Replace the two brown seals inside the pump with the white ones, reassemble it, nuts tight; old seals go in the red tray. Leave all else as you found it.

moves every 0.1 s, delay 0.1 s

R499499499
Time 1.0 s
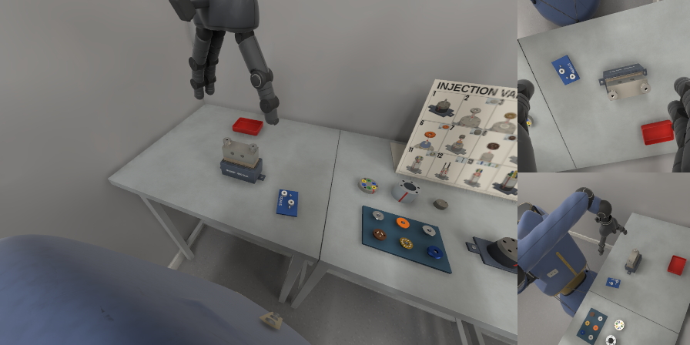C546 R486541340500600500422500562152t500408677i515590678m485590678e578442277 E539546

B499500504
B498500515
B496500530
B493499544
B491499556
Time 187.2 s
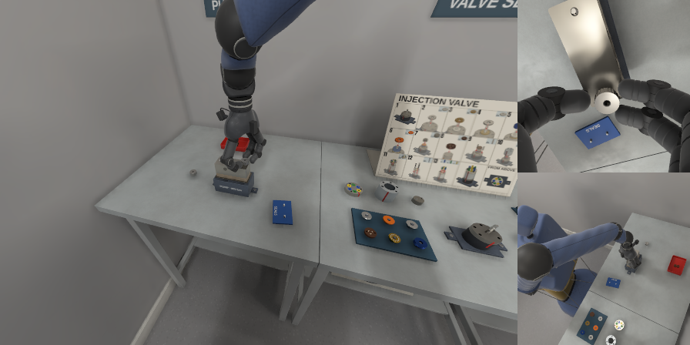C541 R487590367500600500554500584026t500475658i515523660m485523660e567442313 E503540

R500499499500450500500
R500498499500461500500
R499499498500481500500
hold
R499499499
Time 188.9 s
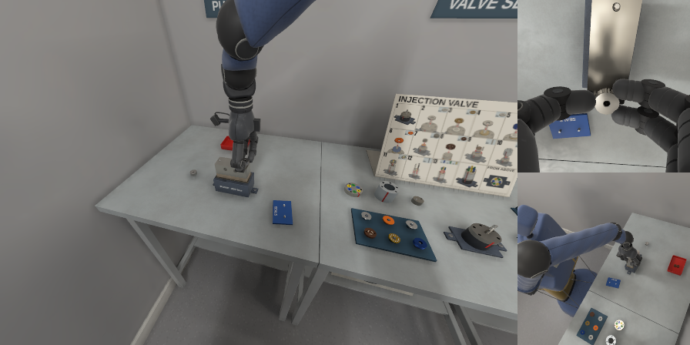C541 R487590367500600500537500593013t500482657i515516658m485519659e569444315 E503540

R499498500500550500500t500519489i500486494m500483492
R499498499500551500500t500517491i500488495m500484493e511513514
R499498499500551500500t500515492i500489496m500485494
R499498499500551500500t500514492i500491496m500487494
R500499499500551500500t500511494i500493497m500489495e510513513
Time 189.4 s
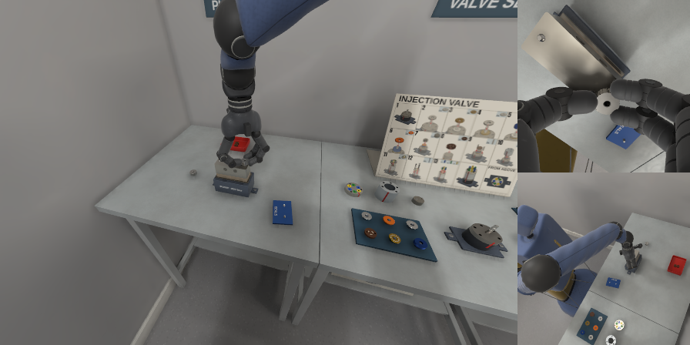C541 R486590367500600500596500526012t500482657i515515658m485518659e576451322 E503540

R500499499500550500500t500509495i500495498m500491496
R499499499500551500500t500507496i500497499m500493497
R500499498500551500500t500506497m500494497e510514512
R500499498500550500500t500505497i500497499
R499499498500551500500i500498499e508513511
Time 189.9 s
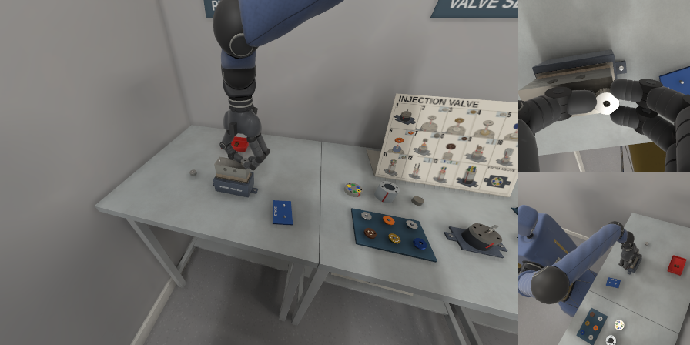C541 R487590368500600500579500438013t500481658i515516659m485518660e581457328 E503540

R499499498500551500500m500495498
R499499498500551500500t500507496i500497499m500494497
R499499498500550500500t500508496m500493497e507514510
R499499498500550500500
R499499498500551499500e505512509
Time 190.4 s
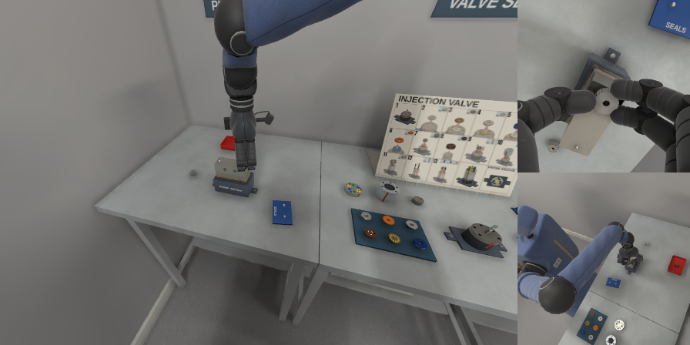C541 R487590368499600500497500400013t500481658i515516659m485518660e586464333 E503540

R499499498500551500500
R498499498500550500500e505512509
R499499498500549500500
R498499498500548499500e501507505
R498499498500546500500e500504503
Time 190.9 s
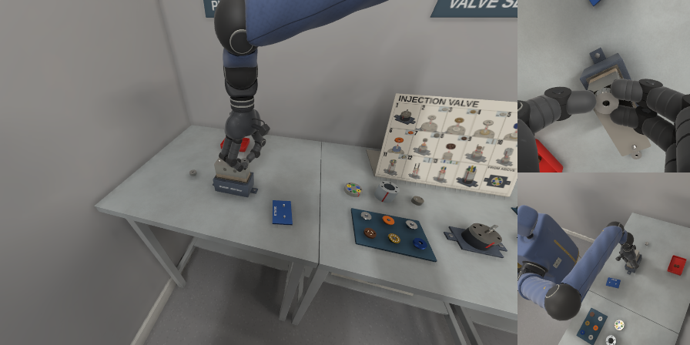C541 R487590368499600500418499442013t500481658i515516659m485518660e588469337 E503540

R498499498500545500500
R498499498500546500500e503510507
R498499498500547500500t500507497i500498499m500494497
R498499498500548500500e503511507
R498499499500548500500t500506497
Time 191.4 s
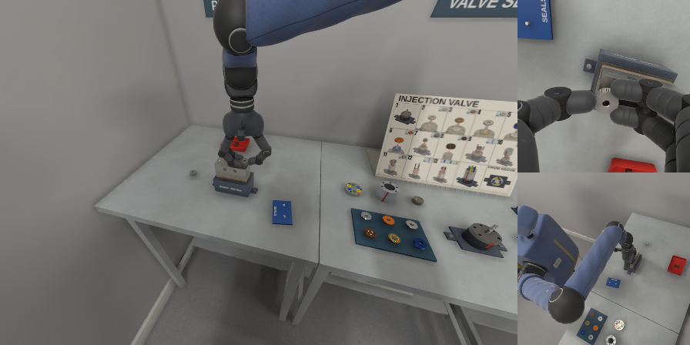C541 R487590367499600500403499524013t500481658i515516659m485518660e590473339 E503540

R498499499500549500500e502512508
R498499499500549500500
R498499499500549500500t500507497e502511507
R499499499500540500500
R499499499500521500500
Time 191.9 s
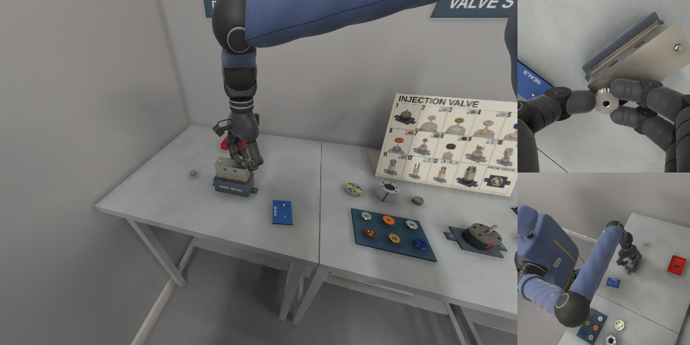C541 R487590367500600500457499590013t500481658i515516659m485518660e591479343 E503540

R499499499
Rt500506497i500498500m500494497
Rt500505497i500499500m500495497
R499499499500499499500t500503499m500497499
R499499499500498499500t500501500i500499500m500499500
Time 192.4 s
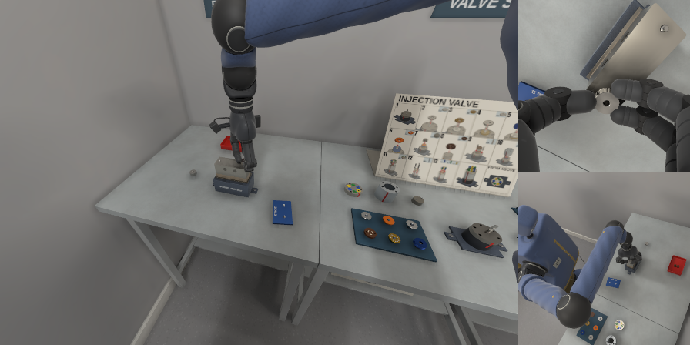C541 R487590367500600500467500594014t500481658i515517660m485518660e591479343 E503540

R499499499500493500500t500499500i500501500m500501500
R500499499500485500500t500497500i500503500m500502500
R500500500500474500500t500496500i500504500m500504500e500495497
R499500500500462500500t500495500i500506500m500505500
R499498499500454500500i500506500e499491494
